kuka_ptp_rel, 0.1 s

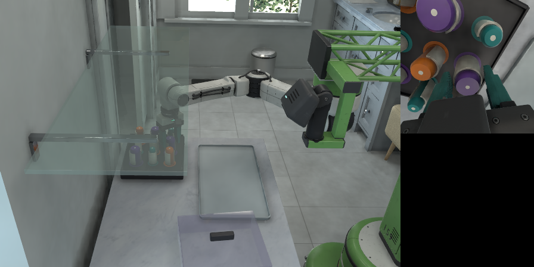R joints 68 83 -88 100 83 -93 89, 837 -244 93, 0 0 -100, -84 -53 0, 52. Torso joints 289. Base. Camera 770 1048 929, -3 -85 -53, -100 2 3

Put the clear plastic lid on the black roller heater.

PTP_REL {A1 -0.01, A2 1.36, A3 1.49, A4 1.12, A5 1.70, A6 -1.28, A7 1.14}
